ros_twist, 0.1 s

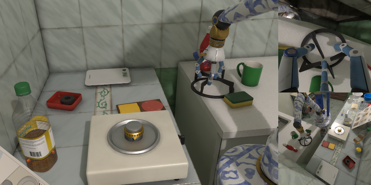R 513 -160 60, 8 3 -100, 76 -65 4, 61, tips 0 -39 147, 32 19 147, -35 20 147. Camera -135 630 552, 72 -48 -50, -56 -83 -1

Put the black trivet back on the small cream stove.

twist: {linear: {x: 0.000, y: 0.001, z: 0.009}, angular: {x: 0.00, y: 0.00, z: 0.00}}
gripper: {position: 0.059}
thumb: {thumb_x: 0.000, thumb_y: 0.018, thumb_z: -0.003}
index: {index_x: -0.015, index_y: -0.006, index_z: -0.003}
middle: {middle_x: 0.013, middle_y: -0.006, middle_z: 0.002}
